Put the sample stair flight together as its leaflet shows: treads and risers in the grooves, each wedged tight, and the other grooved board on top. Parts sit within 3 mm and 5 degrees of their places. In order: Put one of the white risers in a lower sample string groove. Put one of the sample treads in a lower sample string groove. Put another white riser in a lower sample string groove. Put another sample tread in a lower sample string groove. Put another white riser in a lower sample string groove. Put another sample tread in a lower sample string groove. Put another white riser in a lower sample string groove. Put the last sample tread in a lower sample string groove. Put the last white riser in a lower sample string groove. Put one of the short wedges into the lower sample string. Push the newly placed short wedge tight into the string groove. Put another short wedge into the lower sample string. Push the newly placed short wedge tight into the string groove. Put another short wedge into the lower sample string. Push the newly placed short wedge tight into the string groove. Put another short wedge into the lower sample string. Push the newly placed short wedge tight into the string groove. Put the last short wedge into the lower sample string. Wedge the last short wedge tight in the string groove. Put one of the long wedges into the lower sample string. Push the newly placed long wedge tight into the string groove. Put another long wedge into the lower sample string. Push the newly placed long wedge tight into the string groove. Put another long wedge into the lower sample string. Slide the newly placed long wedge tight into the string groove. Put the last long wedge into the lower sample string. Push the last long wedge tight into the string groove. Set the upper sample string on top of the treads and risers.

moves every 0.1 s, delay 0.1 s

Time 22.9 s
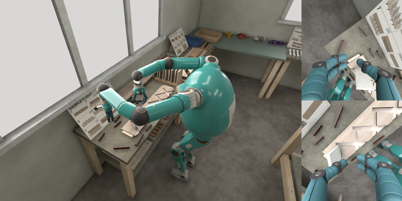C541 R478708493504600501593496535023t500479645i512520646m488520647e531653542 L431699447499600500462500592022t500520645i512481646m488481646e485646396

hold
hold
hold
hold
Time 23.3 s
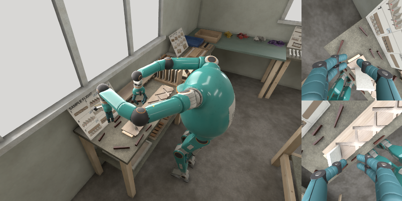C541 R478708492504600501593495535023t500479645i512520646m488520647e531653542 L430700446500600500462500592022t500520645i512481646m488481646e485646395

hold
hold
R502500504500501500500
R505499509500503500500
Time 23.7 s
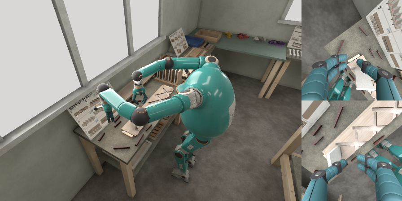C541 R478708493504600501594496535023t500479645i512520646m488520647e531653543 L430699446499600500462499592022t500520645i512481646m488481646e485646396

R512499517500504500500
R518500523500504500500
R521500526500504500500
R521499526500504500500
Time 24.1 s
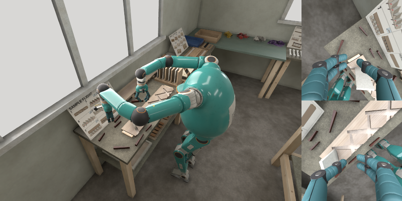C541 R485708502503600501596496529023t500479645i512520646m488520647e532655558 L430699446499600500462499592022t500520645i512481646m488481646e485646396

R521499525500504499500
R522500526500504499500e510500534
R521500526500503500500
R521500526500503500500
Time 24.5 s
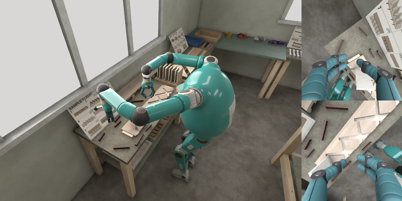C541 R494707512503600501597497524023t500479645i512520646m488520647e535655570 L430699446499600500462499592022t500520645i512481646m488481646e485646396

R522500525500504499500
R521499525500504499500
R521499525500504499500
R521500526500504499500
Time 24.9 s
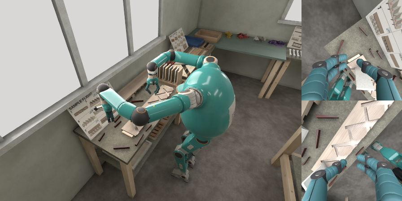C541 R505707525503600500598497518023t500479645i512520646m488520647e543657587 L430699446499600500462499592022t500520645i512481646m488481646e485646396

R521500526500504500500
R521500526500504500500
R521500525501503500500
R521500525501503499500
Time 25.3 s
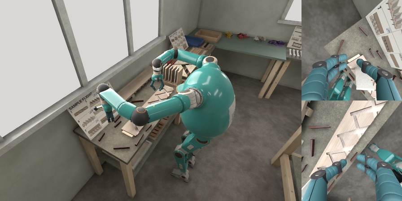C541 R514707536503600500599497512023t500479645i512520646m488520647e553658598 L430699446499600500462499592022t500520645i512481646m488481646e485646396

R521499526500504499500e524496523
R522500526500504500500
R522500525500503500500
R521500525500503499500
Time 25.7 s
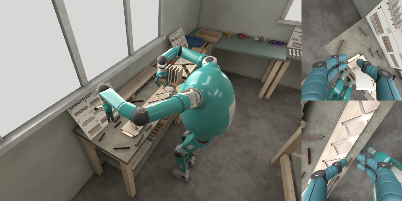C541 R524707547503600500600497507023t500479645i512520646m488520647e564657608 L430699446499600500462499592022t500520645i512481646m488481646e485646396

R521500526500504499500
R521500525500504500500
R521500525500504500500
R520499524500504500500
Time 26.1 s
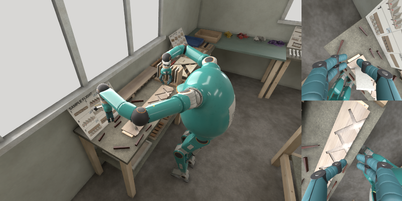C541 R533707559503600500600497501023t500479645i512520646m488520647e578656617 L430699446499600500462499592022t500520645i512481646m488481646e485646396

R512499515
hold
R499500500
hold
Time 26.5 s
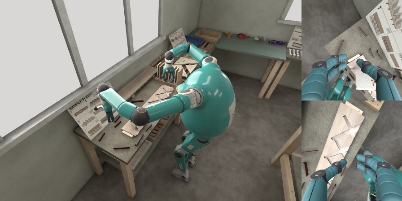C541 R536707563503600500600497499023t500479645i512520646m488520647e584656619 L430699446499600500462499592022t500520645i512481646m488481646e485646396

hold
hold
R509500511500502500500
R518500523500503500500
R522500527500504500500
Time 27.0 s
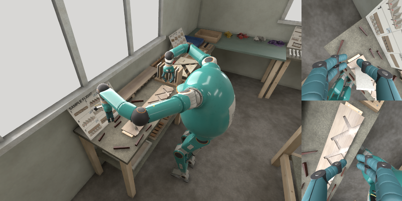C541 R539707566503600500600497497023t500479645i512520646m488520647e591655621 L430700446500600500462499592022t500520645i512481646m488481646e485646396

R521500526500504500500
R520500526501504500500e538488505
R520501527501504500500
R520500527500504500500
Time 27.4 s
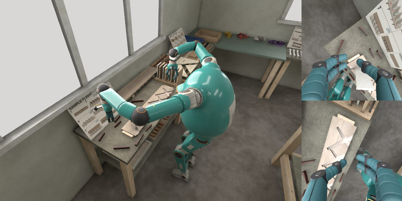C541 R548707578502600500600498491023t500479645i512520646m488520647e608650623 L430699446499600500462499592022t500520645i512481646m488481646e485646395

R521500527500504500500
R520500527500505500500
R519500527500505500500
R518500527500504500500
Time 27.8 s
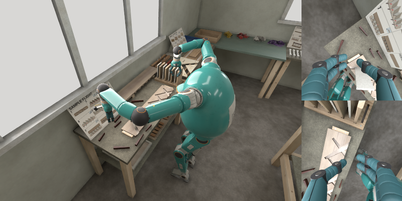C541 R556707588502600500599498485023t500479645i512520646m488520647e621646623 L430699446499600500462499592022t500520645i512481646m488481646e485646396

R518501527500504500500
R518501528501505500500
R518500529501506500500
R517501528500506500500
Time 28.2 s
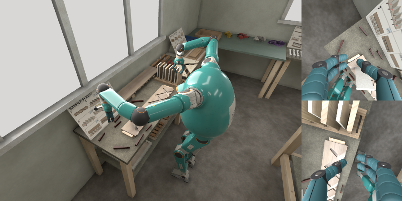C541 R564707601502600500597498478023t500479645i512520646m488520646e635640618 L430699446499600500462499592022t500520645i512481646m488481646e485646396

R516502529500505500500
R515502530501506500500
R513502531501507501500
R509503531501508501500
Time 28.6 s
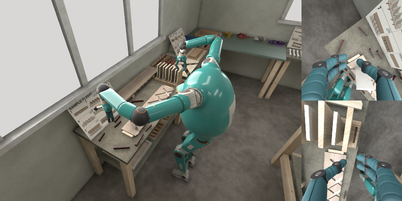C541 R572708615502600500595498468023t500479645i512520646m488520646e645633613 L430699446499600500462499592022t500520645i512481646m488481646e485646396

R505503532501509500500
R503504533500509500500
R503504531500509501500
R504504521501508501500
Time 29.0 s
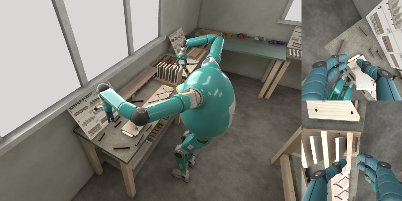C541 R575709630501600500589499455023t500479645i512520646m488520646e645634613 L430699446499600500462500592022t500520645i512481646m488481646e485646396

R505504510501506500500
R503503503
hold
hold
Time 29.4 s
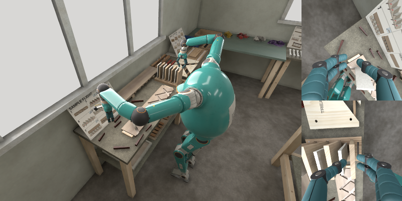C541 R576711634501600500586499449023t500479645i512520646m488520647e645634613 L430699446499600500462499592022t500520645i512481646m488481646e485646396

R500500500
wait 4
R502506499
R503513498
R502514498
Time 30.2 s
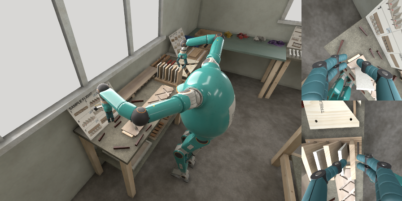C541 R577713634501600500586499449023t500479645i512520646m488520646e645634613 L430699446499600500462499592022t500520645i512481646m488481646e485646396

R501512499
R500510500
R500509500
R500505500
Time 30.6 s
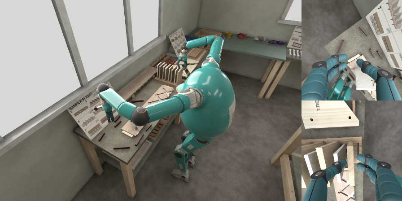C541 R577717633501600500586499449023t500479645i512520646m488520647e645635613 L430699446499600500462500592022t500520645i512481646m488481646e485646396

R500502500
hold
hold
R499500500t500504500i500496500m500496500
R498500501t500505500i500495500m500495500
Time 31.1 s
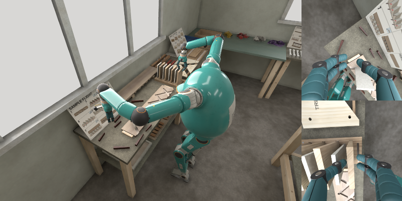C541 R577719633501600500586499449023t500479645i512520646m488520646e645636614 L430699446499600500462500592022t500520645i512481646m488481646e485646396

Rt500505500
Rt500505500i500495500m500495500
Rt500505500i500495500m500495500
Rt500501500i500495500m500495500
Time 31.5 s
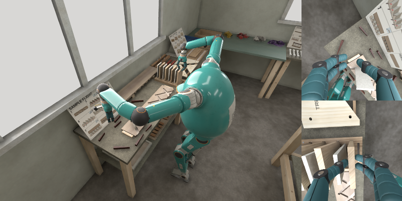C541 R577719633501600500586499449013t500484646i512515647m488515647e644636614 L430699446499600500462500592022t500520645i512481646m488481646e485646396

R499500500t500505498i500497499m500496499
Rt500515493i500490495m500490495
Rt500524487i500484492m500484492
R501498500t500525486i500482491m500482491
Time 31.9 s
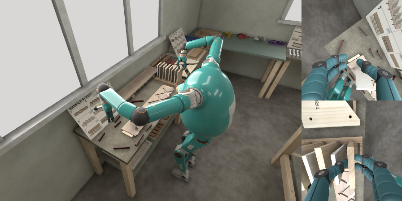C541 R576719633501600500586499449010t500486645i512513646m488513646e644636614 L430699446499600500462500592022t500520645i512481646m488481646e485646396

R502490498i500482492
R502481495t500524488m500481492
R500478487499500499500
R496479477499501498500
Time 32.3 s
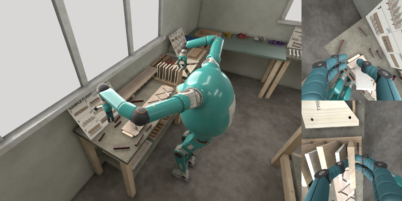C541 R577714632501600500586499449009t500487645i512513646m488513646e646634612 L430699446499600500462499592022t500520645i512481646m488481646e485646396

R488487466499500498500
R480496458499500498500
R476500454
R476500453499501499500e474515514
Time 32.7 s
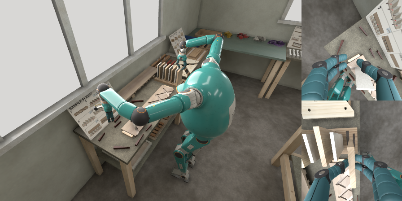C541 R572709618504600499586497449009t500487645i512513646m488513647e643636614 L430699446499600500462500592022t500520645i512481646m488481646e485646396

R474499453498503499500
R472499455499505500500
R471500456499507500500
R470500457499508500500
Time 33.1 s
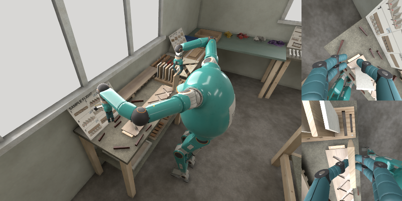C541 R559709595505600499583495444009t500487645i512513646m488513647e624646622 L430699446499600500462500592022t500520645i512481646m488481646e485646396

R469500457499508500500
R469500456499509500500
R470500457499509500500
R470500457499508500500e444510491
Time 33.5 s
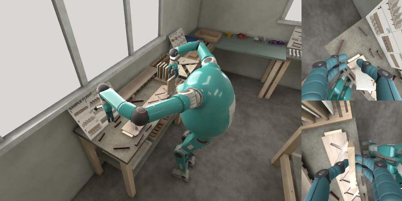C541 R547709579504600497576495435009t500487645i512513646m488513647e605653623 L430699446499600500462500592022t500520645i512481646m488481646e485646396

R469499457500508501500e444507486
R470499457500509501500e446506481
R470499456499509501500t500523488m500480490e449505477
R470500457499508500500e452504474
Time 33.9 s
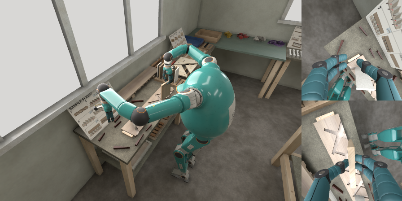C541 R532709557504600497566495425009t500487645i512513646m488513647e574658615 L430699446499600500462500592022t500520645i512481646m488481646e485646396

R470500457499508500500
R469499457499508501500
R469499457500508501500
R470499457500509501500
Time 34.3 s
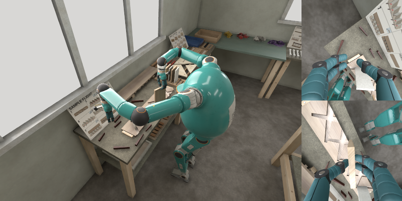C541 R518709538503600496556495417009t500487645i512513646m488513646e554659600 L430699446499600500462500592022t500520645i512481646m488481646e485646396

R471499457499509501500
R470499457499508501500
R469499457500508501500
R469500457500508501500
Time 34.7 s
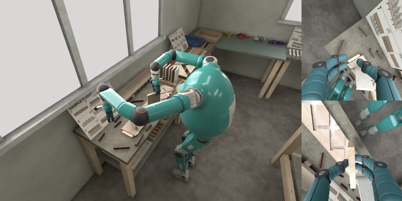C541 R506709521503600496546495411009t500487645i512513646m488513646e544659587 L430699446499600500462500592022t500520645i512481646m488481646e485646396

R468501460499507501500
R466503464499506501500
R469505474500504501500
R475506485
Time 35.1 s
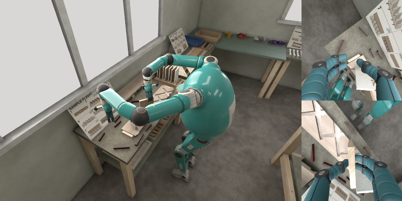C541 R490711502502600495535495406009t500487645i512513646m488513646e533658562 L430699446499600500462500592022t500520645i512481646m488481646e485646396

R485503495
hold
hold
hold
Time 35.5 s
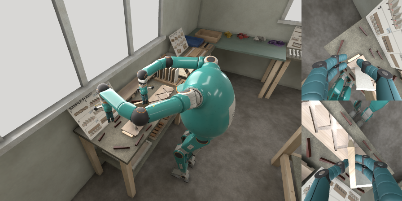C541 R485712499502600496534495406009t500487645i512513646m488513646e532658558 L430699446499600500462500592022t500520645i512481646m488481646e485646396

hold
hold
hold
R500506498500500501500e500500500
R500512497500499501500e500503500
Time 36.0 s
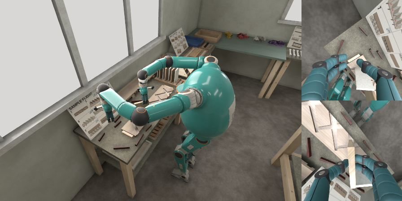C541 R485712499501600496534495406009t500487645i512513646m488513646e532658559 L430699446499600500462500592022t500520645i512481646m488481646e485646396

R500513498500499501500e500506500
R498511500e500506500
R492506501499501500500e500503496
R487502501
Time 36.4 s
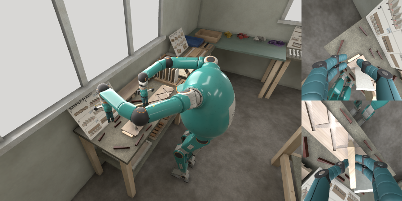C541 R484718499500600495535496406009t500487645i512513646m488513646e532661558 L430699446499600500462500592022t500520645i512481646m488481646e485646396

R487500499499500500500
R490500497
R490499497
R490499496
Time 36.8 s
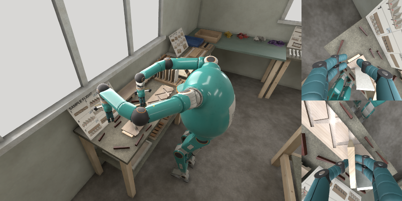C541 R478718498501600494535494406009t500487645i512513646m488513646e531660553 L430699446500600500462500592022t500520645i512481646m488481646e485646396

R490500496
R490500496
R492500497
R494501497
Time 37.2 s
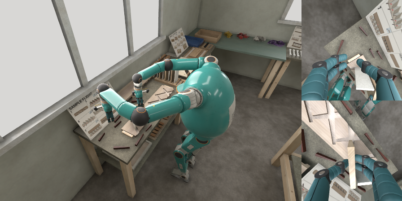C541 R474718496501600494534494406009t500487645i512513646m488513646e531660547 L430699446499600500462500592022t500520645i512481646m488481646e485646396

R497501497501500501500
R499501497
hold
hold
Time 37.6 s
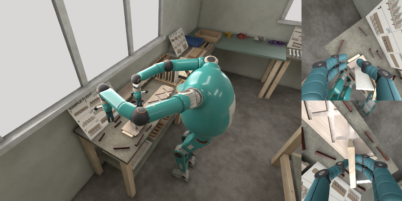C541 R473719495500600495535496406009t500487645i512513646m488513646e531660545 L430699446499600500462499592022t500520645i512481646m488481646e485646396

R500502501500499500500t500517492i500486494m500484493
Rt500506498i500495498m500495498
Rt500499500i500501500m500501500
Rt500498500i500502500m500502500
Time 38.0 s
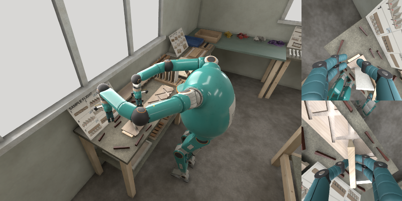C541 R473719495500600495535496407011t500486645i512514646m488514647e531660545 L430699446499600500462500592022t500520645i512481646m488481646e485646396

Rt500497500i500503500m500503500
Rt500496500i500504500m500504500
Rt500493500i500506500m500507500
Rt500495500m500505500
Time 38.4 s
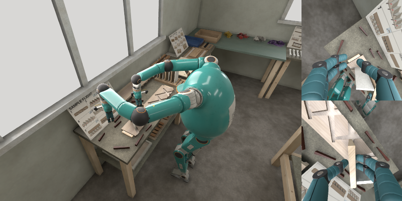C541 R473719495500600495535496407018t500482645i512517646m488517647e531660545 L430699446499600500462500592022t500520645i512481646m488481646e485646396

hold
Rt500499500
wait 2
R500488500t500502500i500499500m500498500
R500476499t500510497i500492498m500492498
